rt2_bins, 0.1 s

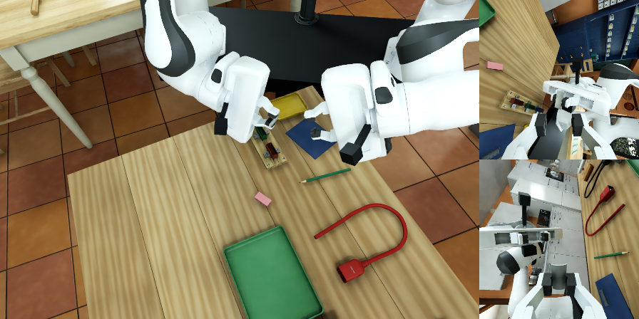R 512 -47 200, 37 92 -11, 19 -19 -96, 16. L 550 42 241, 6 -92 -38, -21 -39 90, 30. Camera 936 -1 737, -50 -14 -86, -19 98 -6

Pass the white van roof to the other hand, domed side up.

0 127 127 125 104 126 131 216 127 135 129 140 120 129 30
